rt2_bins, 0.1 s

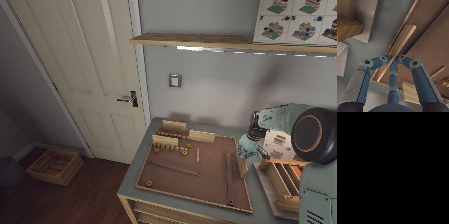R 567 -61 947, 0 0 -100, -1 100 0, 4, tips 0 -14 147, 8 5 146, -6 5 146. Base. Camera 55 229 1573, 78 18 -60, 22 -98 0

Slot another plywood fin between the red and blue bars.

0 128 128 130 128 128 128 255 128 128 128 128 128 128 128 128 128 128 128 128
